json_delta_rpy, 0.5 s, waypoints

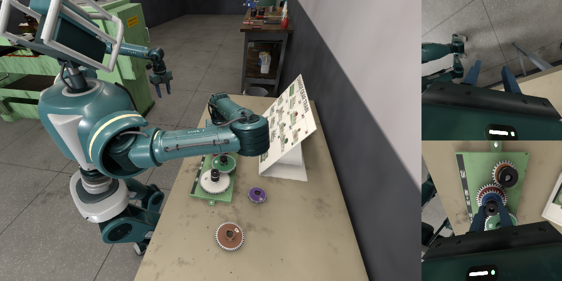R 409 -179 83, 0 0 -100, 78 -62 0, 28. L 419 292 132, 0 0 -100, 100 0 0, 46. Base. Camera -33 -674 687, 47 59 -66, 77 -64 -3

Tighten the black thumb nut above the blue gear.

{"right": {"position": {"x": 1.2, "y": -0.5, "z": -0.1}, "rotation": {"roll": 0.2, "pitch": 0.0, "yaw": -67.2}, "grip": 0.00}, "left": {"position": {"x": 0.2, "y": -0.4, "z": -0.1}}, "base": {"forward": 0.0, "left": 0.2, "turn_left": 0.0}}
